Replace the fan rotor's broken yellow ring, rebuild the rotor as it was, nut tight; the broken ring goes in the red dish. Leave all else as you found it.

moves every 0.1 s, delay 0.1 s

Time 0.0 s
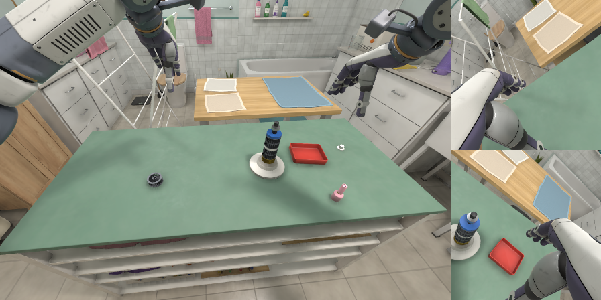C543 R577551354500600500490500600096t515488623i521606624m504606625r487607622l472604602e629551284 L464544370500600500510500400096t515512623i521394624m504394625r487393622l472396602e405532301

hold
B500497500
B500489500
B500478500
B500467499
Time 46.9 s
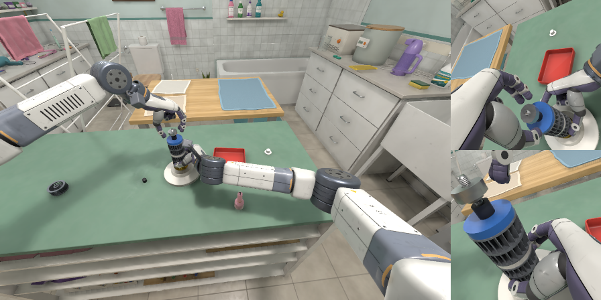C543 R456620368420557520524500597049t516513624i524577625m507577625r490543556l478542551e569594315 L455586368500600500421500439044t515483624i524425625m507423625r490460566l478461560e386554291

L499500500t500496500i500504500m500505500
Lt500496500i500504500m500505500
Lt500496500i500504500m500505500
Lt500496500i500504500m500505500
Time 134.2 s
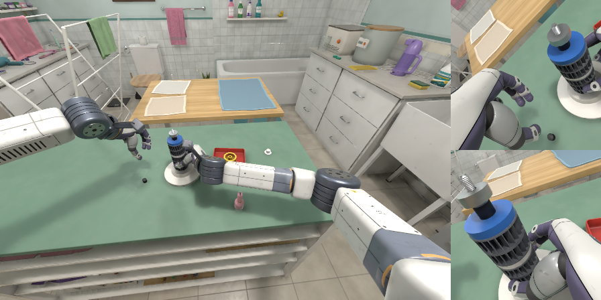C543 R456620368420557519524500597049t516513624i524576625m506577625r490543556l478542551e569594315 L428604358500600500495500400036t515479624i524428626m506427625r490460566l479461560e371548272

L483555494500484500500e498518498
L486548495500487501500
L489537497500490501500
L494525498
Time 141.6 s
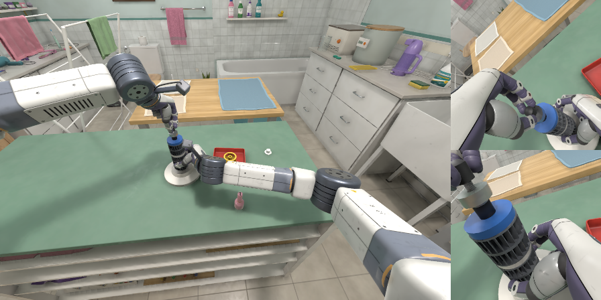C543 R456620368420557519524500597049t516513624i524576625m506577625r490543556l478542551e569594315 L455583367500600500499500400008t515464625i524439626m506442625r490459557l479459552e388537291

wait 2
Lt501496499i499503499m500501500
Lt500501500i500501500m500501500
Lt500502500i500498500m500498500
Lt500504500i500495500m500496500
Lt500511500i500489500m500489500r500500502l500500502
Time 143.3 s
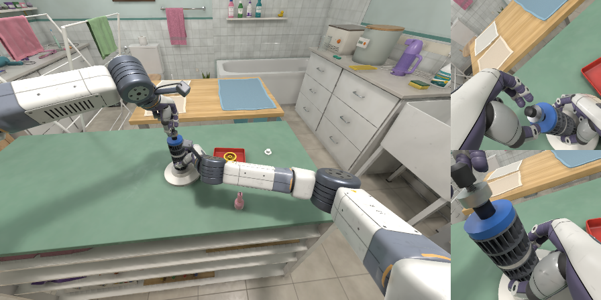C543 R456620368420557519524500597049t516513624i524576625m506577625r490543556l478542551e569594315 L455583367500600500499500400034t515478625i524428626m506429625r490460566l479461559e388537291

L499487500504500499500
L499485499508500498500
L498484499511500497500
L498486498511500497500
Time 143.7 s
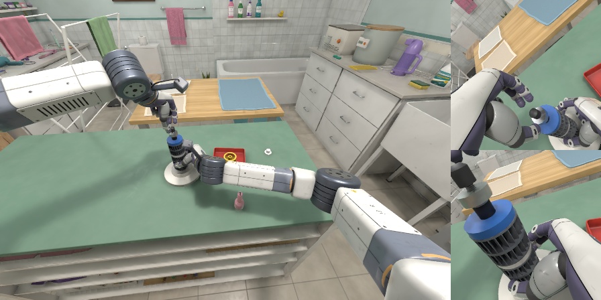C543 R456620368420557519524500597049t516513624i524576625m506577625r490543556l478542551e569594315 L455578367502600507499507400034t515478625i524428626m506429625r490460566l479461560e386537288

L498490499509500497500
L499494499506500498500
hold
hold
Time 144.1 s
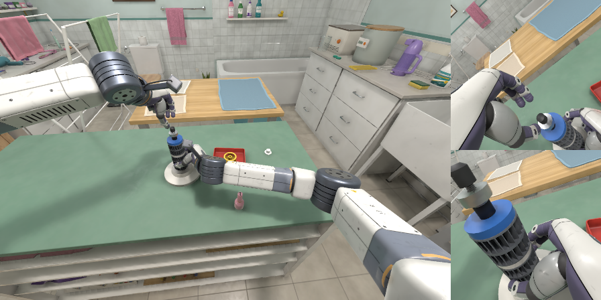C543 R456620368420557519524500597049t516513624i524576625m506577625r490543556l478542551e569594315 L454574367505598518500518402034t515478625i524428626m506429625r490460566l479461560e383537286

hold
hold
Lt515493500i501490500m501495501r500500502
Lt540474492i502465496m501477504r500500517l500501506
Lt551454477i503441482m500444496r497473548l497493528
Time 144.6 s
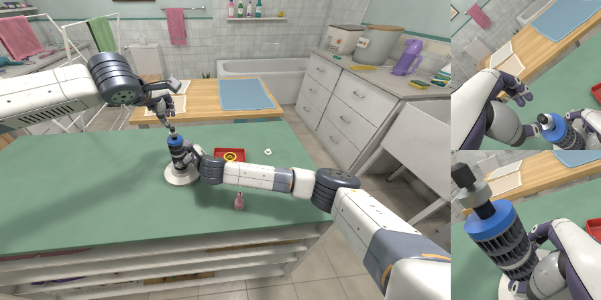C543 R456620368420557519524500597049t516513624i524576625m506577625r490543556l478542551e569594315 L454574367505598518500518402035t524475625i524423626m506426626r490460567l479461560e383537286

Lt536441461i501446477m498430479r492422546l487461544
Lt502440455i500467480m497445474r493402516l479423523
Lt490461469i500487489r496423485l481428500
Lt494484486i500494494m499496497r500474487l494455483
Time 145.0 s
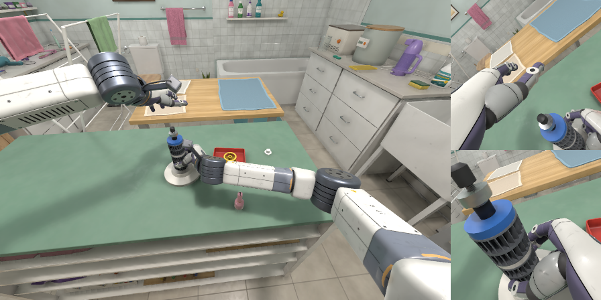C543 R456620368420557519524500597049t516513624i524576625m506577625r490543556l478542551e569594315 L454574367505598518500518402035t567407582i526363604m505352608r483376614l461406604e383537286

Lt498500501i497507507m500508507r500496496l500486490
Lt498515511i491537523m499549521r501520511l502503502
Lt487528514i491570527m500590501r504568510l507541516
Lt475539508i495577515m502590467r507592477l515574497
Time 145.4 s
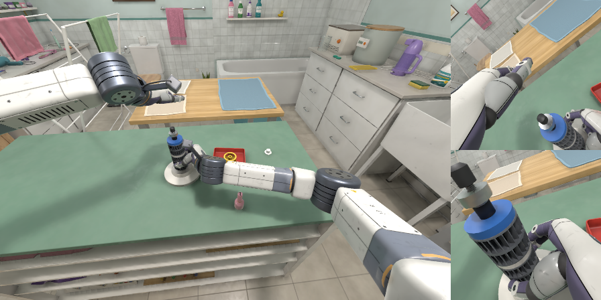C543 R456620368420557519524500597049t516513624i524576625m506577625r490543556l478542551e569594315 L454574367505598518500518402011t559407584i520382618m503380623r483374611l460384593e383537286

Lt466541495i499557501m503556452r506572452l516570468
Lt475529491i500528496m502518467r504530457l506540460
L500500501t485517493l504510474
Lt493504496i501504499m500501494r500501493l504500492
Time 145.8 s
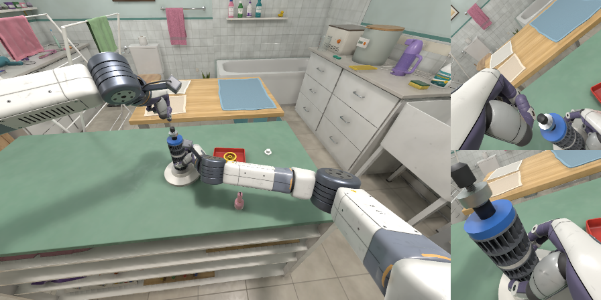C543 R456620368420557519524500597049t516513624i524576625m506577625r490543556l478542551e569594315 L454574367505598518500518402000t527452584i517448626m506456579r490460572l476462567e383537286

L500501501t497502498i501503499r500500495l501500495
L500505501t498502499l501499496
L500509501
L500513500
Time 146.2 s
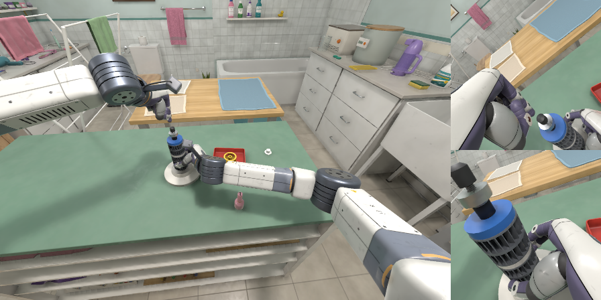C543 R456620368420557519524500597049t516513624i524576625m506577625r490543556l478542551e569594315 L454575367505598518500518402000t521456580i518453624m506457574r490460567l477461560e383538286

L500513500e498503499
L500512500e498503499
L500510500e498502499
L500509499
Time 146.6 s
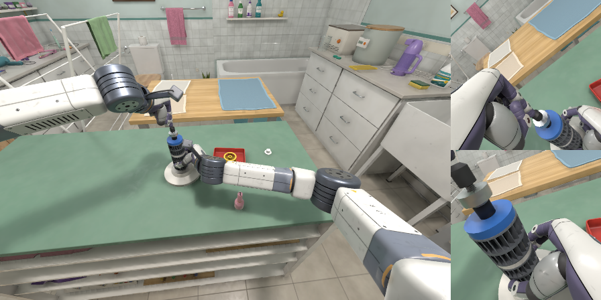C543 R456620368420557519524500597049t516513624i524576625m506577625r490543556l478542551e569594315 L454579367505598518500518402000t521456580i518454624m506457574r490460567l478461559e383539286

L499509499500500500500
L499512498i499498501
L499515498
L499518497i499498501
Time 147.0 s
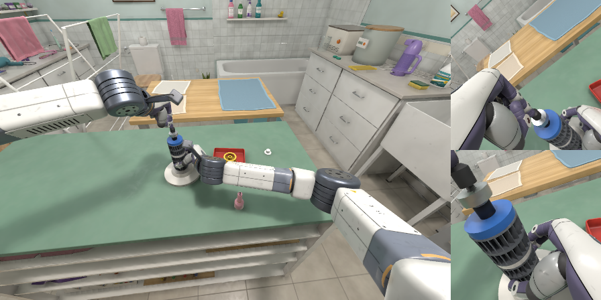C543 R456620368420557520524500597049t516513624i524577625m506577625r490543556l478542551e569594315 L454580367506598520500520402000t521456580i517452624m506457574r490460567l478461559e382540286

L499519497
L498520497
L498521498
L498521498
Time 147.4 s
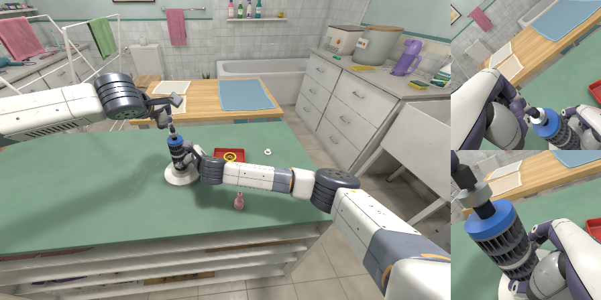C543 R456620369420557520524500597049t516513624i524577625m506577625r490543556l478542551e569594315 L455580366506598521500521402000t521456580i517450625m506457574r490460567l478461559e381541286

L498521498i500502499
L498518499i500503499
L498515501i500504499
L498509503i501505499
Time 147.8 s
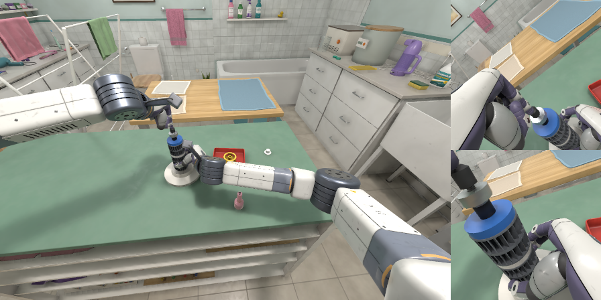C543 R456620368420557520524500597049t516513624i524577625m506577625r490543556l478542551e569594315 L455580366506597522500522402000t521456580i517449625m506457574r490460567l478461559e381541285

L498503505
L499496506i501505498
L499489505
L500484504
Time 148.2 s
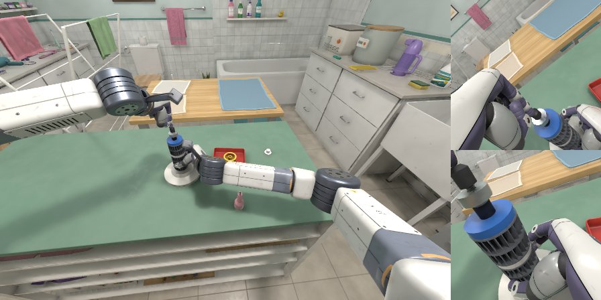C543 R456620368420557519524500597049t516513624i524576625m506577625r490543556l478542551e569594315 L454579366505598518500519402000t521456580i518454624m506457574r490460567l478461559e382540286

L500484502i499499501e502489499
L500490501i499498501
L500496501
hold
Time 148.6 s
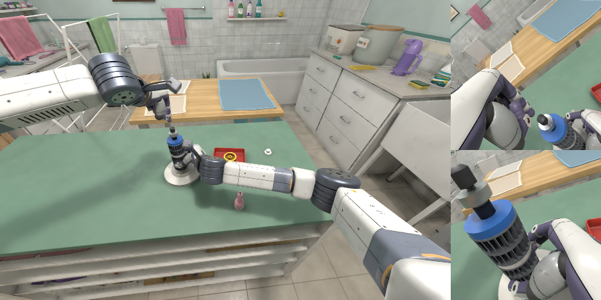C543 R456620368420557519524500597049t516513624i524576625m506577625r490543556l478542551e569594315 L454574367505598518500518402000t521456580i517453624m506457574r490460567l478461559e383537286

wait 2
Rt499518497i500492499m499492498 L500499501
Rt500506500i500497500m500497500 L499497500
Rt500499500i500501500m500501500 L498493499
Rt500497500i500503500m500503500 L496490496
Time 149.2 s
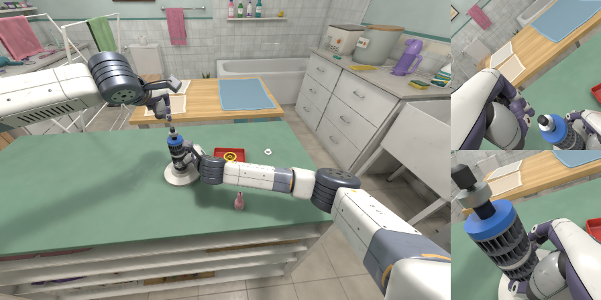C543 R456620368420557519524500597050t516512624i524577625m506577625r490543556l478542551e569594315 L454573367505598518500518402000t521456580i517452624m506457574r490460567l478461559e383536285

Rt500496500i500505500m500505500 L493487492
Rt499485500i499517500m500518500r500498504l500499504 L489486487
R502500500t499476498i499523500m500527500r500499504l500499503 L485487482
R505500499t499481498i499519499r500498507l501498506 L483488478
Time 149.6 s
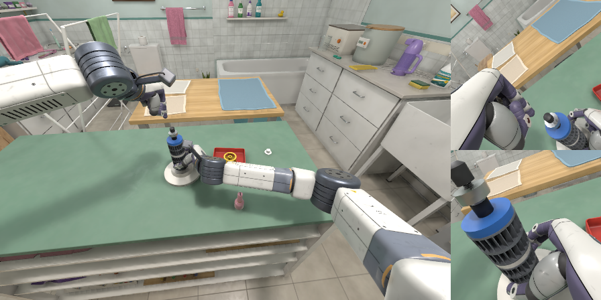C543 R456621368420557519524500597063t516506625i524584626m506584626r490542557l478541551e569594314 L452569364505598518500518402000t521456580i517452624m506457574r490460567l478461559e381535283

R511500497i500510499l500500503 L480488475
R515500496t500499500i500505499r500500504l500500503e515498498 L478488473
R521499494r500500502l500500502e521497496 L479490474
R525498494r500500502e525496495 L480491476
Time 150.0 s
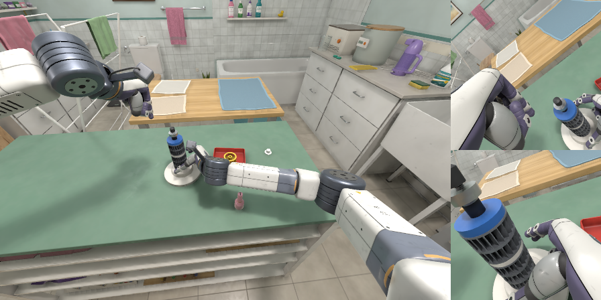C543 R460621367420557519524500597096t515487623i524605625m506607625r490541563l478540557e573594314 L445564355505598519500519402000t521456580i517452624m506457574r490460567l478461559e375535274

R530495492e529496493 L484492480
R532491492r500500502l501500501e531493493 L487494483
R532485492e531489493 L491495488
R529481493e529487493 L494497493
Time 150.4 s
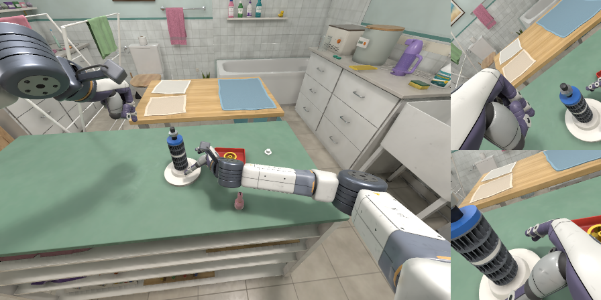C543 R472618364420557520524500597096t515488623i523606624m506607625r490541566l478540559e586591311 L438561346505598519500519402000t521456580i517452624m506457574r490460567l478461559e369536264

R527480493l500499501e527487493 L497499497
R524482494e524487494 L499500499
R518487496e518489495
R512491498
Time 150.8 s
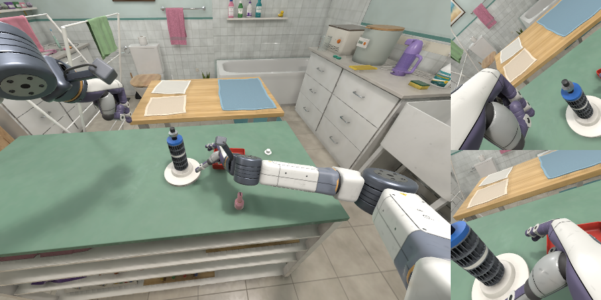C543 R481612362420557520524500597096t515488623i523606624m506607625r490541566l478539560e594587309 L437560345505598518500518402000t521456580i517452624m506457574r490460567l478461559e368537263

R505496499
hold
hold
hold
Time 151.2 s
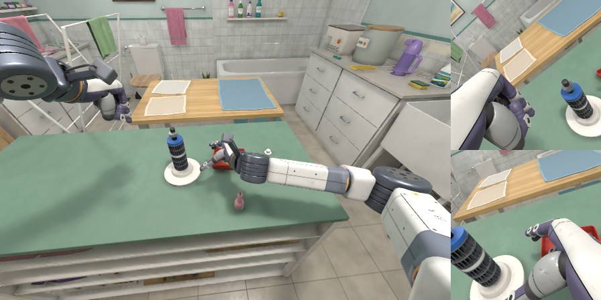C543 R484610361420557519524500597096t515488623i523606624m506607625r490541566l478539560e597586308 L437561345505598518500518402000t521456580i517452624m506457574r490460567l478461559e368537263

Li500499500
Lt500500508i499491502m500500504
Lt498508530i499472505m499498521r499501513l501502506
Lt496532543i500460504m498478542r498492537l501500526
Lt495551534i502457499m498445545r497456553l497475546
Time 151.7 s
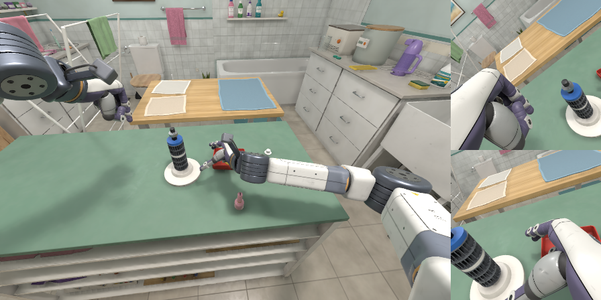C543 R484610361420557519524500597096t515488623i523606624m506607625r490541566l478539560e597586308 L437560345505598518500518402000t520456591i516442627m506457581r490461569l478462561e368537263

Lt497546515i502468496m499447529r498439541l492441538
Lt498529500i502481496m500463509r499448517l492440518
Li503492498m500482500r501472501l497459497
Lr500487498l501484494
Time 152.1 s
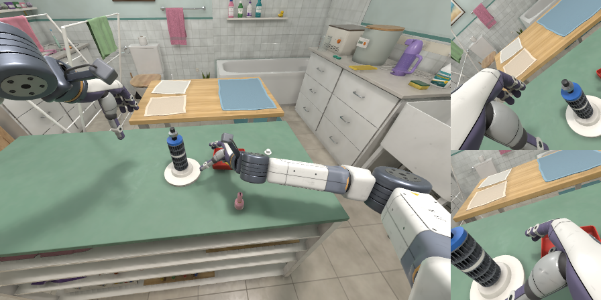C543 R484610361420557519524500597096t515488623i523606624m506607625r490541566l478539560e597586308 L437561345505598518500518402092t516507624i518397625m504403626r487406624l471413609e368537263

Ll502493496
Lt500501500
hold
hold
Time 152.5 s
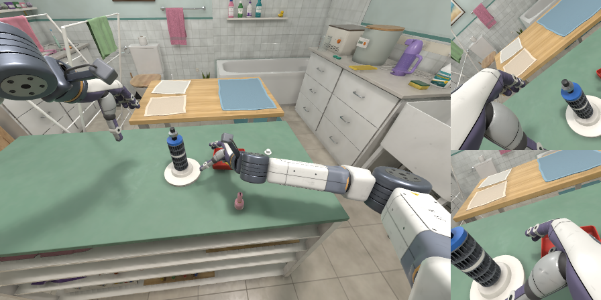C543 R484610361420557519524500597096t515488623i523606624m506607625r490541566l478539560e597586308 L437560345505598518500518402096t515512623i521394624m504394626r487394622l472397603e368537263

hold
hold
hold
hold
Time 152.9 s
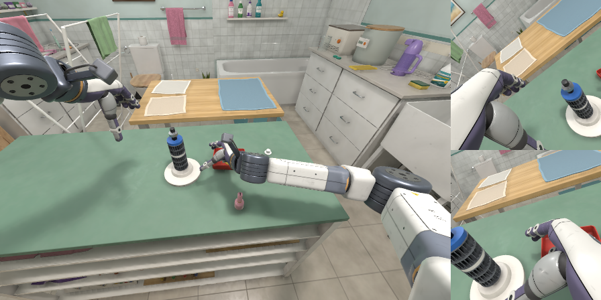C543 R484610361420557519524500597096t515488623i523606624m506607625r490541566l478539560e597586308 L437560345505598518500518402096t515512623i521394624m504394626r487394622l473398603e368537263

hold
hold
hold
hold
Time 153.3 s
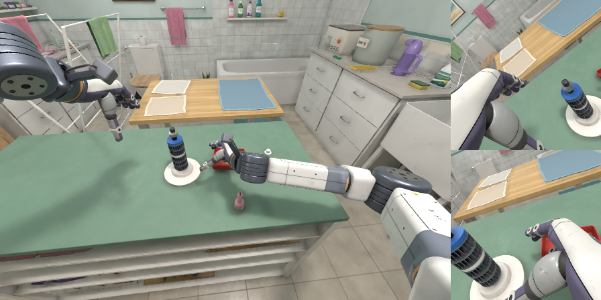C543 R484610361420557519524500597096t515488623i523606624m506607625r490541566l478539560e597586308 L437560345505598518500518402096t515512623i521394624m504394626r487394622l473398603e368537263

done
